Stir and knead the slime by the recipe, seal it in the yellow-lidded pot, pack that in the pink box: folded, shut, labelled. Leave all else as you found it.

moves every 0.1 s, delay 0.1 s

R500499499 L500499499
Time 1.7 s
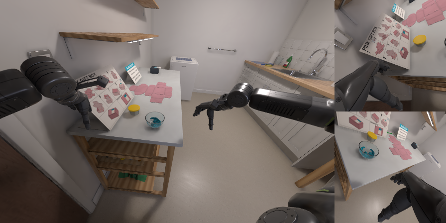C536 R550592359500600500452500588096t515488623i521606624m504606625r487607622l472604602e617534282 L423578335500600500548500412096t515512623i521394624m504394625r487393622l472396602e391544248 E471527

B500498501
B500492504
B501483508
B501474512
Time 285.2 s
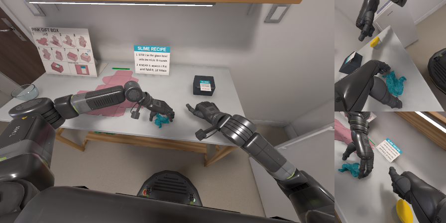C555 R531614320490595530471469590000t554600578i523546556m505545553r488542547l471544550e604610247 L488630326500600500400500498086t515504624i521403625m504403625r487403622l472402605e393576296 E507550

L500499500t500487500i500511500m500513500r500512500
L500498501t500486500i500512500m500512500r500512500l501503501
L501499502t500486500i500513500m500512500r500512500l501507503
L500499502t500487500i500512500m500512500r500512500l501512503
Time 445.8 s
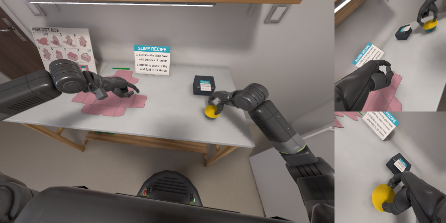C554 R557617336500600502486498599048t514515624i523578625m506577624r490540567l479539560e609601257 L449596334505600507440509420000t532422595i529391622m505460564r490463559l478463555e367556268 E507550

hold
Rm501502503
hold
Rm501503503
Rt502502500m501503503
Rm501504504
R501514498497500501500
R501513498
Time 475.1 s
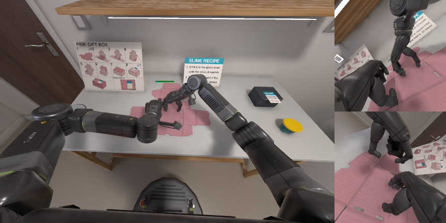C552 R504628350500600500401500513053t514513624i521582626m504581625r487583622l472584609e574597291 L486615333502593537496537407027t516482606i516424607m506456575r490460566l479461559e404576299 E502547

R501491499m500501500 L493477483490500500500e495485501
R501491499 L496485490493500500500
R501492499
R501495500 L500499499
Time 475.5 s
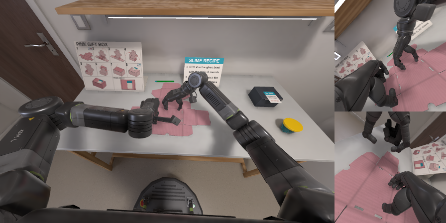C552 R505625350500600500401500514054t514512624i521582626m504582625r487583622l472584609e575595292 L483608328502597526495526404027t516482606i516424607m506456575r490460566l479461559e403572299 E502547

hold
hold
hold
R498508500500502500500 L510515484494501501500
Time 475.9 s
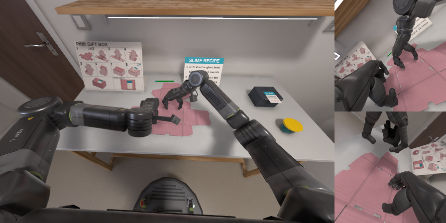C552 R505624350500600500401500514054t514512624i521582626m504582625r487583622l472584609e575595292 L483608327502597526495526404027t516482606i516424607m506456575r490460566l479461559e403572299 E502547

R497516501500503500500 L518532471488502501500
R497518501 L518540470487502501500
R499513501501501500500 L511538479491502501500e511519498
R499511500501501500500 L506536488495501501500
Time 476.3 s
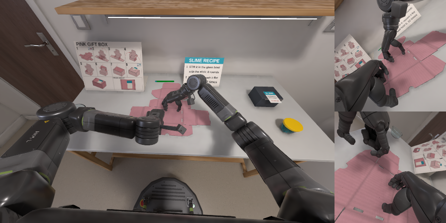C552 R503630351500600500401500516054t514512624i521582626m504582625r487583622l472584609e573598290 L489623317501599511492511401027t516482606i516424607m506456575r490460566l479461559e409581299 E502547

R500510499 L502533495
R501510499t501500500i500501500 L500524499
Rt501500500 L499515501
Ri500502500 L500510501
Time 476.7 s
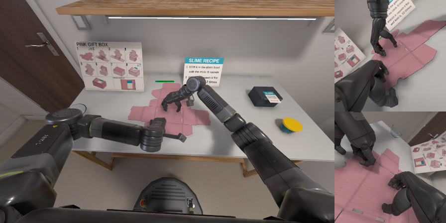C552 R503631352500600501401499517054t514511624i521580625m504581625r487583622l472584609e573598291 L490634316500600509492509401027t516482606i516424607m506456575r490460566l479461559e409586298 E502547

L500509501
Ri499503500 L500506500
Rt501501501m500501501 Lt501500500
Rt502501501
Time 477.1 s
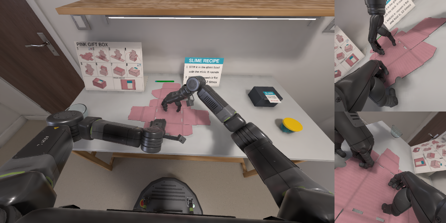C552 R503631352500600501401500517055t514511624i521581625m504581625r487583622l472584609e573598291 L490635316501600509492509401026t516481606i516424607m506456575r490460566l479461559e409587298 E502547

Ri500503501m500502501 Lt501501501
L500502501t502501501
L500502503
L500502506t501501501
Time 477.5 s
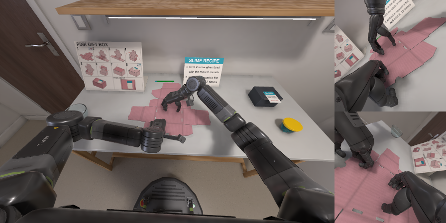C552 R503631352500600501401500517055t515512625i521582626m504581625r487583622l472584609e573598291 L490635316500600509492509401026t516482606i516424607m506456575r490460566l479461559e409587298 E502547

L500502508
Rm500502500 L500502509
L500502509e499496501
L500502508e499495502
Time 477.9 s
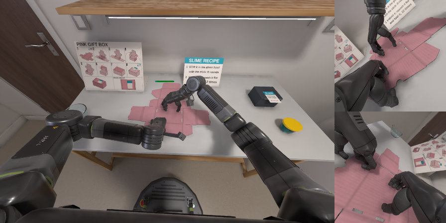C552 R503631352500600501401500517055t515512625i521582626m504582625r487583622l472584609e573598291 L490635319501600508492508401027t517482606i516424607m506456575r490460566l479461559e409586298 E502547

Rt502500500 L499502506e499498501
Ri500501500 L499502504501500500500t500499500
hold
Lt499498500
Ri501501500
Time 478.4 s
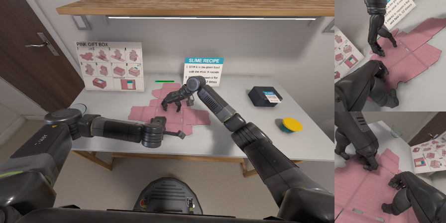C552 R503631352500600501401500517056t515512624i521582625m504583625r487583622l472584609e573598291 L490635320501600509492509401028t517484607i516424607m506456575r490460566l479461559e409585299 E502547

Rm499500500 Lt499497499
Rm500499500 L499502504499500500500
L499498505493500501500t499496499
Rt503501500i501501500m500499500 L500494507487499502500
L501492507485500501500
L501492506487500501500i500500501
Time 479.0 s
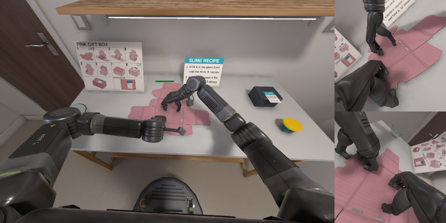C552 R503631352500600501401500517056t515511624i521582625m504583625r487583622l472584609e573598291 L490634320499600496492496400028t516483608i516424607m506456575r490460566l479461559e409583299 E502547

Rt502501500 L501493506489500501500t499495498
Rm500499500 L501494506490500501500
L501495505494500500500
Ri501500500 Lt500494497
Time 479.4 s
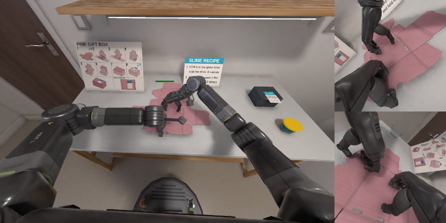C552 R503631352500600501401499517056t515511624i521582625m504583625r487583622l472584609e573598291 L490633320498598480492480402028t516484608i516425608m506456575r490460566l479461559e410581300 E502547

Rm500498500 Lt500497499i500503499m500500499r500500499
Lt501494499i501507498m500500497r500500497l500500498
Rt502502500
Rm500498501 L500496505496500500500t501498498i500497501m500500501r500500501l500500501
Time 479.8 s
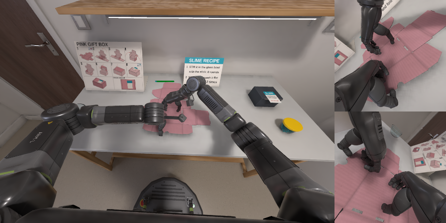C552 R503631352500600501401500517056t515511624i521582625m504582625r487583622l472584609e573598291 L490632320498598480492480402026t516484608i517429606m506456573r490460564l479461558e410581300 E502547

L500494506491500501500t501497497e502491504
Rt502502501m501498501 L500495506493500501500
hold
Rt501503501 Lt499500500
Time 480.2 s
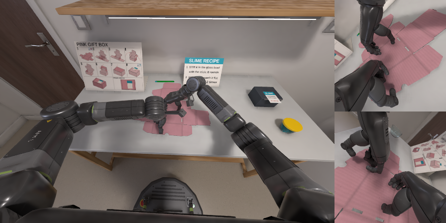C552 R503631352499600501401499517056t516511624i522582625m504582625r487583622l472584609e573598291 L490631322497596472492472404025t517481606i517425608m506456574r490460566l479461560e411579301 E502547

R500499499500500500500i499500500
Lt500501501
hold
Rt499499500m500501500
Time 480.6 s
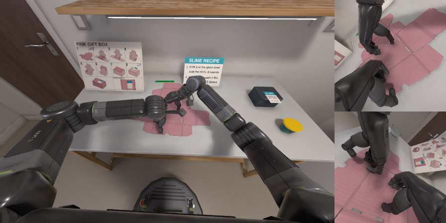C552 R503631352500600501401500517053t516513625i521582625m505581626r487583622l472584609e573598290 L490631321497596471492471405026t516481606i517425608m506456574r490460566l479461560e411579301 E502547

hold
Rt499498499m499501499
R501504499 L500498501496500500500
R503509498499500500500 L500496503490500501500
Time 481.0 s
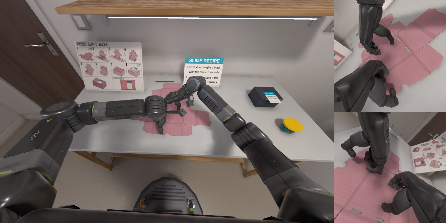C552 R503631352500600501401499517054t515513624i521582625m504581625r487583622l472584609e573598290 L490631321497596471492471405026t516482607i517425608m506456574r490460566l479461560e411579301 E502547

R503511497t499498500 L500495504485501501500
R503511497499500499500i500499500 L500495505484501501500
L500495505487501501500
Rt500497501m501500501 L501493505491500501500
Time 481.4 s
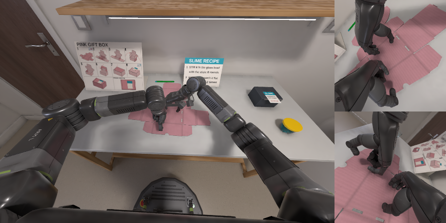C552 R503631352500600501401500517054t515513624i520583625m504582625r487583622l472584609e573598291 L490629323496588453491452412026t516482607i517424608m506456574r490460566l479461560e414577303 E502547

Ri501498501 L500489496499500500500
L499484485508500499500
L498490480515500499500
Rt500496500 L498503482517500499500
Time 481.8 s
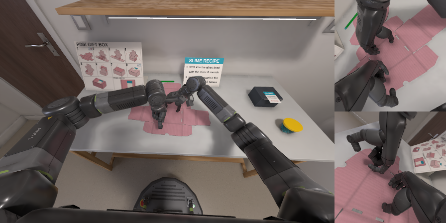C552 R503631352500600501401499517054t515513624i521582626m504582625r487583622l472584609e573598291 L490625320496589455491455411026t516482607i517424608m506456574r490460566l479461560e411576303 E502547

L499513484516500499500
Ri501498500 L499516485516500498500e492509493
Rt500496501 L500513489516500498500
Rm500501500 L500509495515500499500
